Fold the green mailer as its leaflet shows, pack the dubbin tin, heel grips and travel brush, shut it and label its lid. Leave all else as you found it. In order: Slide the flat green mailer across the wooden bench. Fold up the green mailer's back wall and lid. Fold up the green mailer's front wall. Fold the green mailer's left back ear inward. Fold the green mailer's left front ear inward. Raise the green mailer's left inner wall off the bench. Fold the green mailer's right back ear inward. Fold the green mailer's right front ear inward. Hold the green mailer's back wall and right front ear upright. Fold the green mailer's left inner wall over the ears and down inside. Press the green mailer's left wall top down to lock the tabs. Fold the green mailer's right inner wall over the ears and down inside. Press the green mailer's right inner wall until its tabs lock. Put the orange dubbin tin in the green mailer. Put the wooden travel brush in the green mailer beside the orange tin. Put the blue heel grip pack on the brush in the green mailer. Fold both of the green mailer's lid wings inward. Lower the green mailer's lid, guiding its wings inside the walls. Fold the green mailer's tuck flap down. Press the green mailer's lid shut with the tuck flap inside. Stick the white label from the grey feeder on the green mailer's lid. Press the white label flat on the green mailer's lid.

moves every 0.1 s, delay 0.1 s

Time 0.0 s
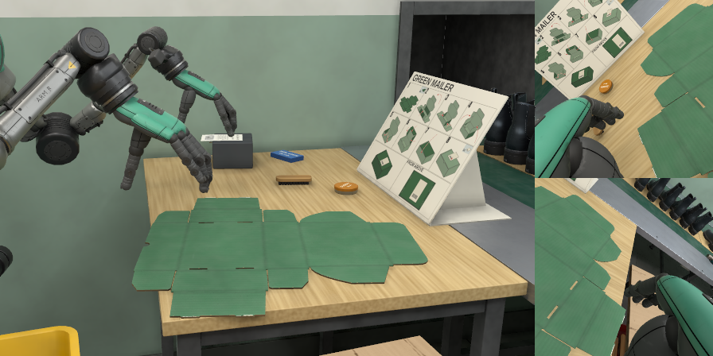C517 R461572472499600500600501505096t515488623i521606624m504606625r487607622l472604602e402558401 L465574581500600500400500494096t515512623i521394624m504394625r487393622l472396602e379582593

hold
Lt507496501i500497499m500499500
Lt537473501i501491496m500491499r500496499
Lt557443487i503475486m500478495r499487495l497496497
Lt548420466i505470479m500462483r497472485l494491493
Lt508415454i504474478m500466480r496470480l490484486
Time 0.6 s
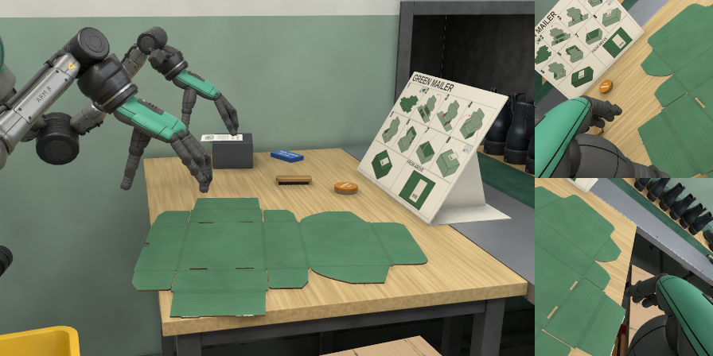C517 R461572472499600500600501505096t515488623i521606624m504606625r487607622l472604602e402558401 L465574581500600500400500494087t555485623i522384620m504382624r487387620l471395602e379582593

Lt485442465m501480484l491484485
Li501495495m501492492r498491492l495493493
Li501497497m500499499l498498497
Lt496503507i502506505m500524517r500512510
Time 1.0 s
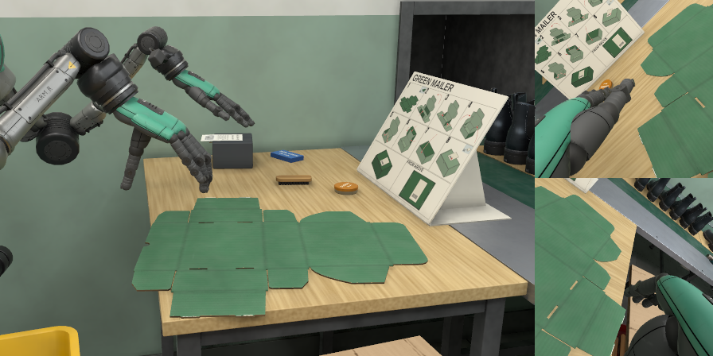C517 R461572472499600500600501505096t515488623i521606624m504606625r487607622l472604602e402558401 L465574581500600500400500494031t563401577i526361602m505348603r483357600l461380589e379582593

Lt490511513i502517513m500582518r503561522l502525514
Lt482517515i502525517m501605477r506598492l512568508
Lt476517510m501576442r506584449l516578473
Li501510505m501527448r503539441l511550454
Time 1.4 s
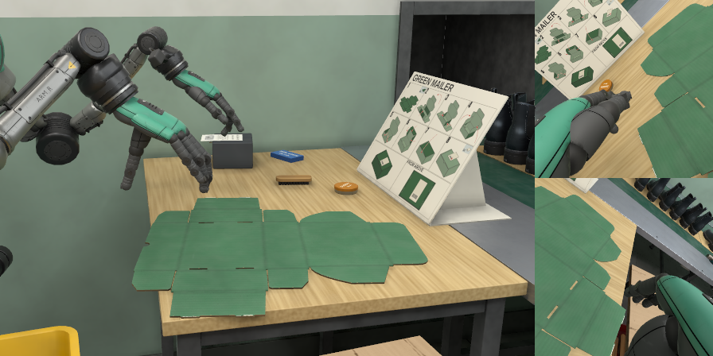C517 R461572472499600500600501505096t515488623i521606624m504606625r487607622l472604602e402558401 L465574581500600500400500494000t549410590i528377615m505433617r487424619l467414605e379582593

Lt492502498i500506503l507513464
Lt499503502m500500494
Lt500503502m500499497r500499497l501499495
Rt507504501i500503499m500501500 Lt500503502i500501500l500499496
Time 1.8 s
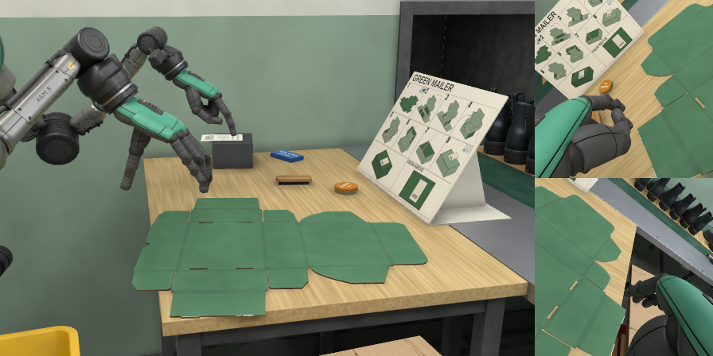C517 R461572472499600500600501505096t515488623i521606624m504606625r487607622l472604602e402558401 L465574581500600500400500494000t533419593i529389621m506460565r490463560l478464559e379582593

Rt537527501i501509496m500509499r500504499 Lm500500499
Rt557557487i503525486m500522495r499513495l497504497
Rt548580466i505530479m500538483r497528485l494509493
Rt508585454i504526478m500534480r496530480l490516486
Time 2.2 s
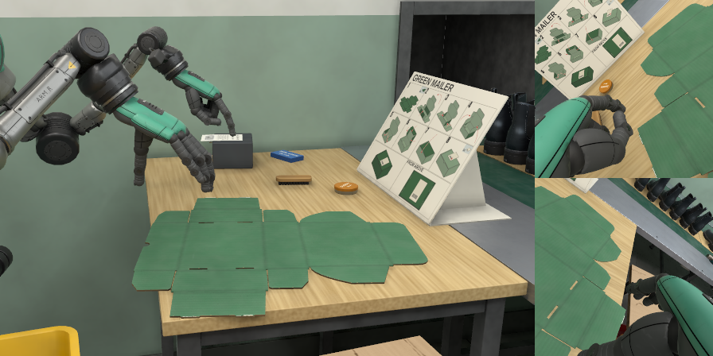C517 R461572472499600500600501505087t555515623i522616620m504618624r487612620l471605602e402558401 L465574581500600500400500494000t533422595i529390621m506460564r490462559l478463555e379582593

Rt485558465i503515485m501520484l491516485
Rt480528484i501505495m501508492r498509492l495507493
Rt490508497i501503497m500501499l498502497
Rt496497506i501494506m500470520r500488510l499498501
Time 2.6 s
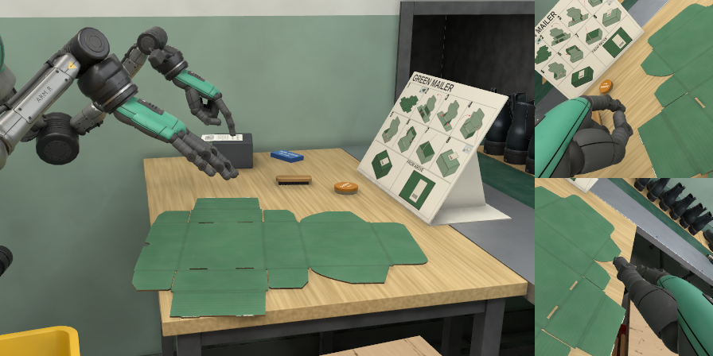C517 R461572472499600500600501505030t561600576i526639602m505652603r483643600l462619590e402558401 L465574581500600500400500494000t533422595i529390621m506460564r490462559l478463555e379582593

Rt490489513i502483513m500415517r503443522l502474514
Rt482483515i502476517m501395473r506403495l511434505
Rt475483511i502486509m501428443r506415452l516424470
Rt478493505i501493503m501476449r502458440l511453450
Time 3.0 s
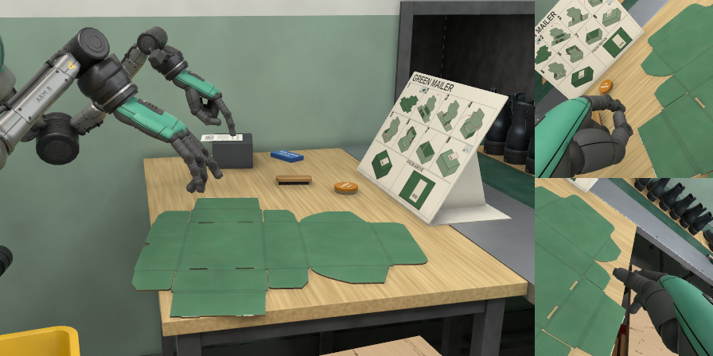C517 R461572472499600500600501505000t555587590i528623615m505563616r488579619l467584606e402558401 L465574581500600500400500494000t533422595i529390621m506460564r490462559l478463555e379582593

Rt487494501i500496502l507488464
Rt494493497i500493503m500501493r501501489
Rt502493498m500501497r500501497l501501495
Rt501497499l501500498 B501501505
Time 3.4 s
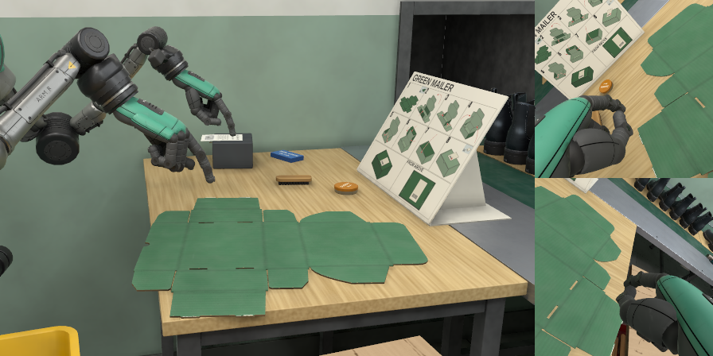C517 R461572472499600500600501505000t533583595i529614620m506540565r490537560l478536558e402558401 L465574581500600500400500494000t533422595i529390621m506460564r490462559l478463555e379582593

Rt501497499l500500498 B503502519
Rt499498500l500501499 L500500501 B506503536
Rl500501499 B508505552
B510507561
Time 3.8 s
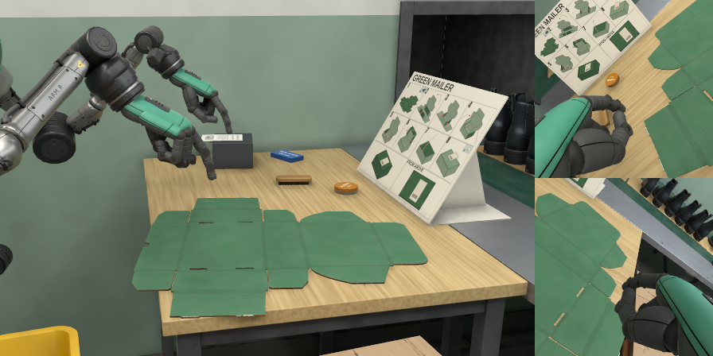C517 R463572479500600500599500510000t533579594i529610621m506540564r490538559l478537555e408558406 L461574588500600500401500489000t533422595i529390621m506460564r490462559l478463555e376582596

B511507565
B510506563
B508506555
B506504540
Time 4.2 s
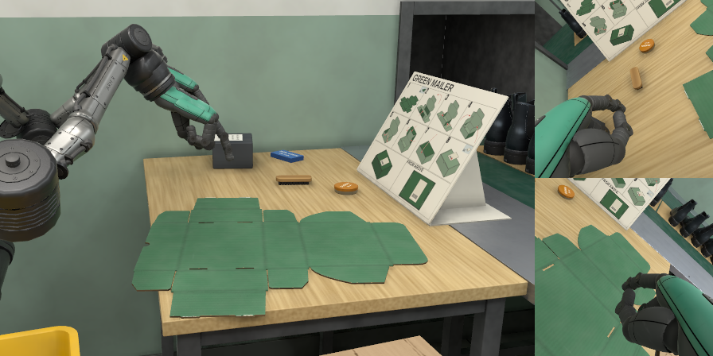C517 R469572508499600500596501528000t532578594i529610621m506540564r490538559l478538555e428558425 L447574614500600500404500471000t533422595i529390621m506460564r490462559l478463555e361582605

B504502522
hold
hold
hold
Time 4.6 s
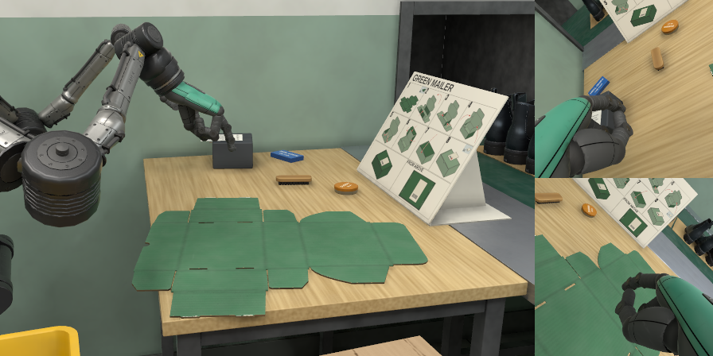C517 R470572519499600499593501536000t532578594i529610621m506540564r490538559l478538555e435558433 L440574624500600500407500463000t533422595i529390621m506460564r490462559l478463555e355582608

R499499500
hold
hold
hold
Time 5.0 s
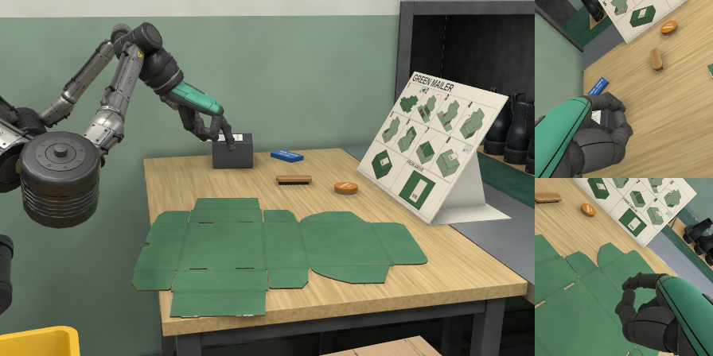C517 R470572519500600500593501536000t532578594i529610621m506540564r490538559l478538555e435558433 L440574623500600500407500463000t533422595i529390621m506460564r490462559l478463555e355582608

hold
R499496500e498502503 L499496500
R499488500e494504508 L499488500e496487503
R499480500500500499500e489501512 L499480500500500499500e493476504
R499479500e487498512 L499479499e492473503
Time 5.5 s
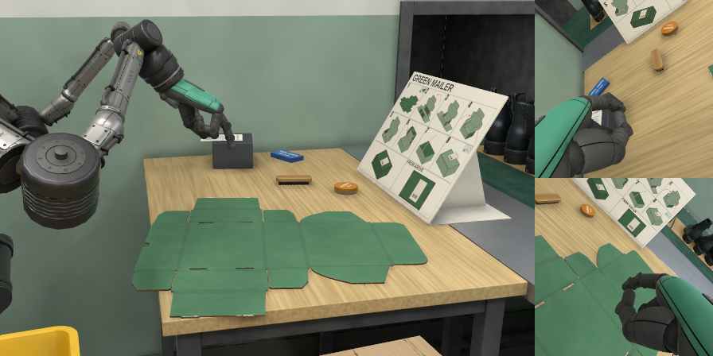C517 R470569519499600500593501536000t532578594i529610621m506540564r490538559l478538555e434559435 L440572623500600500407500463000t533422595i529390621m506460564r490462559l478463555e354579609

R499485500500500500500e487499512 L499486499e493477502
R501495500e490507512 L500496500500500501500e495487503
R502501500e494509508 Le498495502
hold
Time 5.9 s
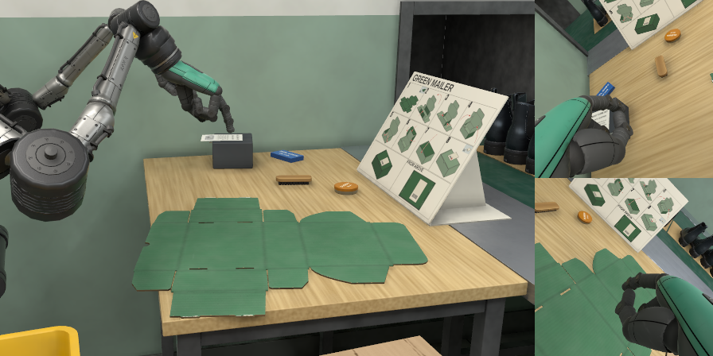C517 R470563519500600500593500536000t532578594i529610621m506540564r490538559l478538555e429559440 L439565623501600500407501463000t533422595i529390621m506460564r490462559l478463555e351570610

L501499500
hold
hold
Le505505492
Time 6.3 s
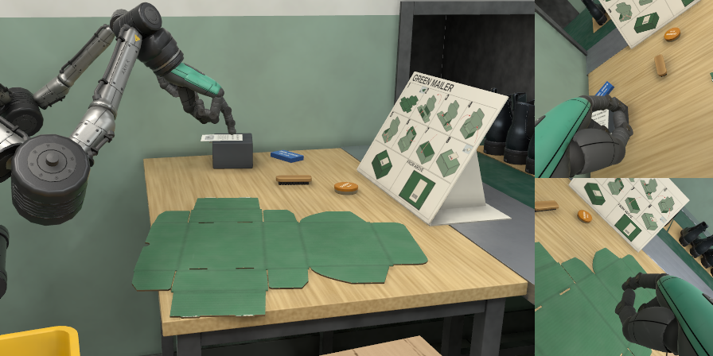C517 R470564519500600500593500536000t532578594i529610621m506540564r490538559l478538555e429560441 L440566623500600500407500463000t533422595i529390621m506460564r490462559l478463555e352570610

Le512511482
R500500500 Le517513476
Le518512474
Le518509474
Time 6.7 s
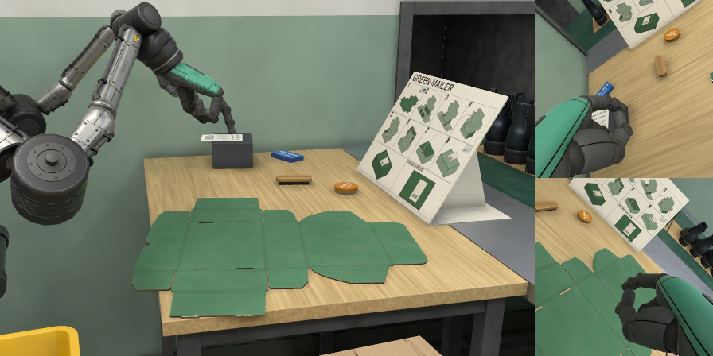C517 R470564519500600500593500536000t532578594i529610621m506540564r490538559l478538555e429560441 L440566623501600500407500463000t533422595i529390621m506460564r490462559l478463555e356574604

Le513505481
hold
hold
hold
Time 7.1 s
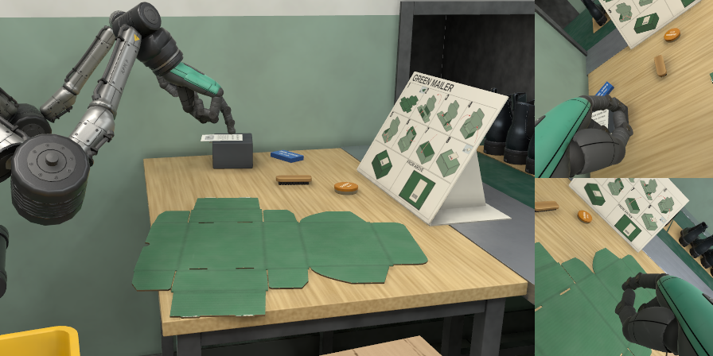C517 R470564519500600500593500536000t532578594i529610621m506540564r490538559l478538555e429560441 L440566623501600500407500463000t533422595i529390621m506460564r490462559l478463555e361576596

Re496509508
R500499500e491519519
Re486525526
Re484524529 L500499500
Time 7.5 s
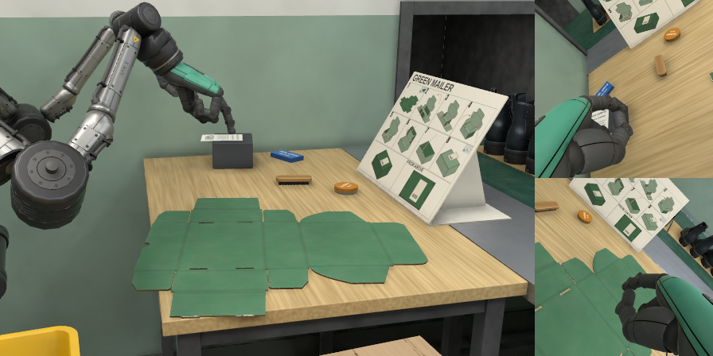C517 R470563519500600500593500536000t532578594i529610621m506540564r490538559l478538555e427564445 L440566623500600500407500463000t533422595i529390621m506460564r490462559l478463555e361577597

Re483522530
Re482520531
Re484515528
hold
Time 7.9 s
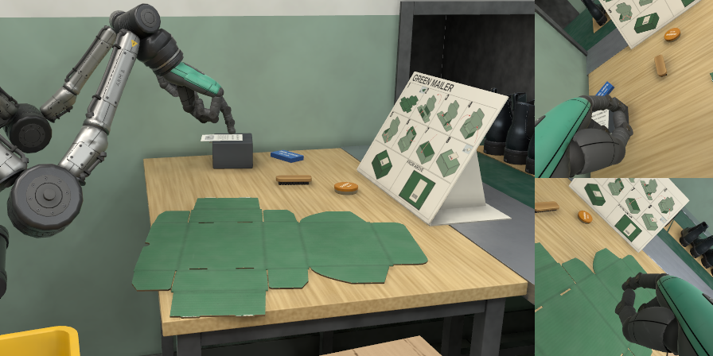C517 R470564519499600500593501536000t532578594i529610621m506540564r490538559l478538555e420574457 L440566623500600500407500463000t533422595i529390621m506460564r490462559l478463555e361576597

hold
R500500499500500500500
hold
hold
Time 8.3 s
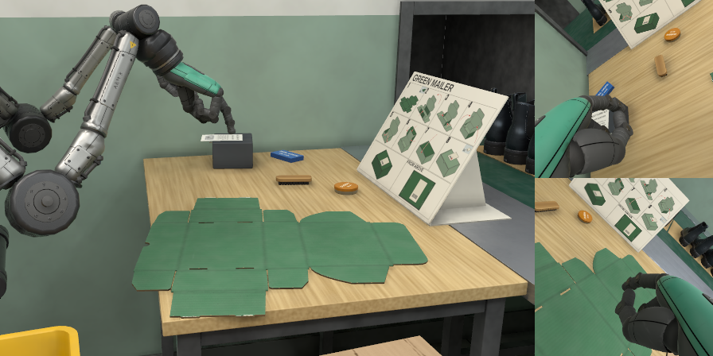C517 R470564519500600500593501536000t532578594i529610621m506540564r490538559l478538555e417576461 L440566623500600500407500463000t533422595i529390621m506460564r490462559l478463555e361576597

R505514481503492497500 L511511483499509497500
R510529461505484494500 L522523465499519493500
R513537449507481493500e455521445 L527528455499523492500
R513536448507480492500e453514451 L527527455499523491500
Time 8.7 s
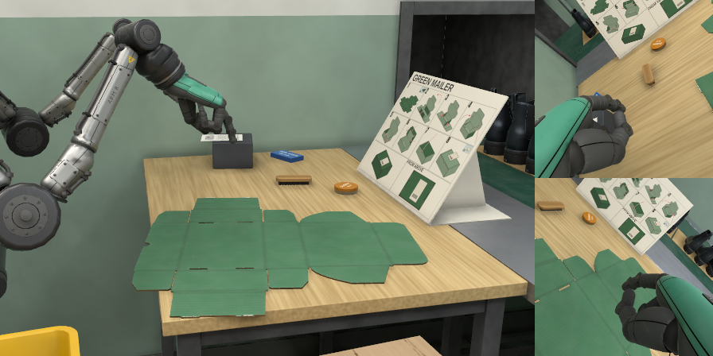C517 R472570512503600503589496546000t532578594i529610621m506540564r490538559l478538555e411580451 L445571617505600499403504476000t533422595i529390621m506460564r490462559l478463555e360579593

R513537450507480492500e455507457 L527528458499523491500e490507494
R513536452507481492500e462502465 L527529459499523491500e492504498
R513536452506481492500e470498473 L526529459498523491500
R514537451506481492500e480496479 L527528457498524491500e502500497
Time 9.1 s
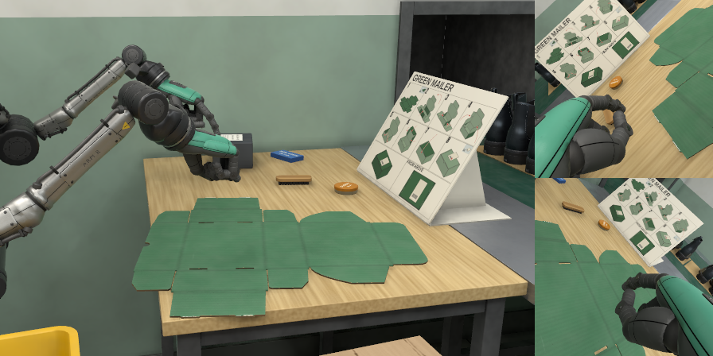C517 R478585491511598516571481568000t532578594i529610621m506540564r490538559l478538555e393584432 L457583599515599495402516509000t533422595i529390621m506460564r490462559l478463555e356582590

R514537450507480493500e491495485 L528528457499524491500e506497502
R513534455506481493500 L528529458499523491500e511496500
R508520472504488495500 L527529458498523491500e516492501
L525526461498522492500e519489503
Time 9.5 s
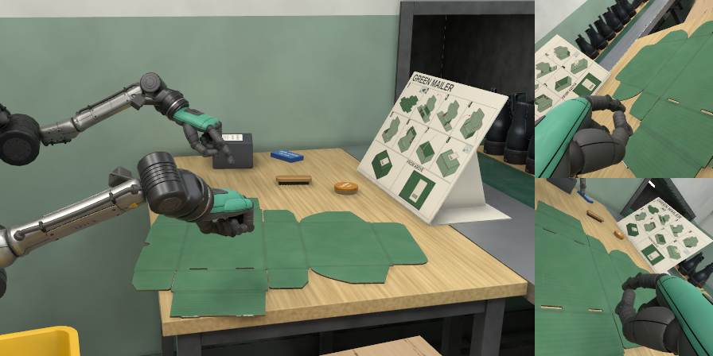C517 R484600470515595529547468582000t532578594i529610621m506540564r490538559l478538555e388582425 L469595580523596486413527541000t533422595i529390621m506460564r490462559l478463555e359581589

R499500500 L516516477499513494500e514492502
L506505492
L501499499500501499500
hold
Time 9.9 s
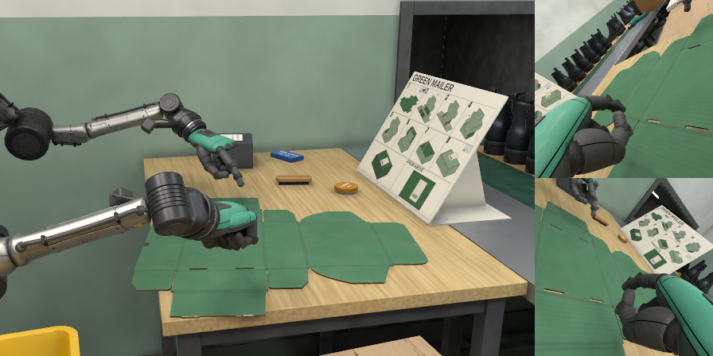C517 R484602468515594531543466583000t532578594i529610621m506540564r490538559l478538555e389581425 L476602570527594480425534557000t533422595i529390621m506460564r490462559l478463555e365578589

L500500500
R500503500 L500503500
R501520500 L501519502
R502537501 L503535503e500500499
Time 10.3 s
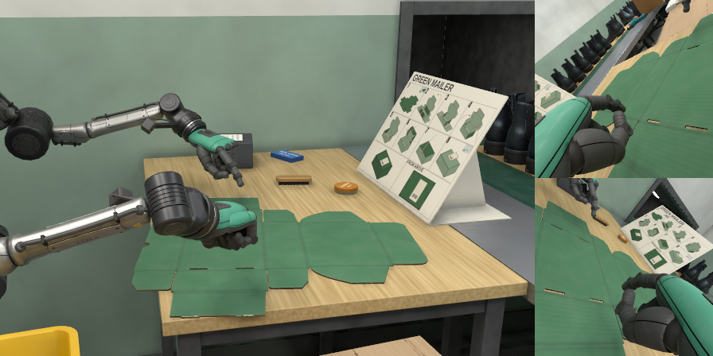C517 R484602468515594531543466583000t532578594i529610621m506540564r490538559l478538555e389581425 L476602570527594480425534557000t533422595i529390621m506460564r490462559l478463555e365578589

R502541501 L503538503e500499503
R502534501 L502531503e501499502
R501527501 L500525502
R500521500 L500520500
